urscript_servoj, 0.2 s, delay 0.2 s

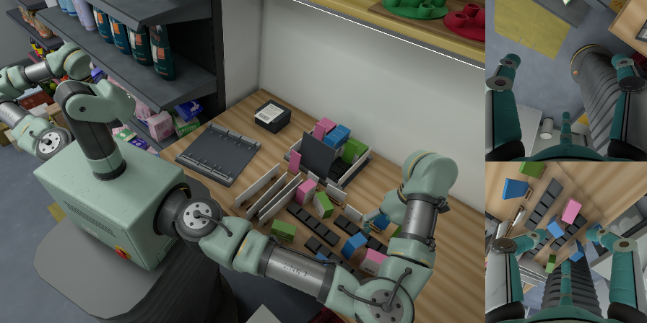R joints 100 92 -79 97 -144 145 -48, 321 -584 221, -1 1 -100, -100 7 1, 70, tips 0 -43 146, 37 21 146, -37 21 146. L joints 113 89 -91 136 -122 132 -47, 273 400 204, 0 0 -100, 68 -74 0, 142, tips 0 82 147, 71 -41 147, -71 -41 147. Torso joints 385. Base. Camera -200 -450 929, 57 32 -75, 50 -87 1
servoj([1.7471, 1.5971, -1.3813, 1.6912, -2.5199, 2.5233, -0.8295]) # right
rq_move(130) # right
set_thumb([0.000, -0.043, 0.146]) # right
set_index([0.037, 0.021, 0.146]) # right
set_middle([-0.037, 0.021, 0.146]) # right
servoj([1.9726, 1.5582, -1.5896, 2.3739, -2.1346, 2.3081, -0.8217]) # left
rq_move(0) # left
set_thumb([0.000, 0.082, 0.147]) # left
set_index([0.071, -0.041, 0.147]) # left
set_middle([-0.071, -0.041, 0.147]) # left
set_torso([0.385])
set_base([0.000, 0.000, 0.0000])

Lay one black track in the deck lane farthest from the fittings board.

servoj([0.9947, 1.6779, -0.7672, 1.7414, -2.2870, 2.2721, -0.9068]) # right
rq_move(129) # right
servoj([1.9694, 1.5543, -1.5730, 2.3677, -2.1350, 2.3240, -0.8311]) # left
set_torso([0.382])
set_base([0.000, 0.000, 0.0001])
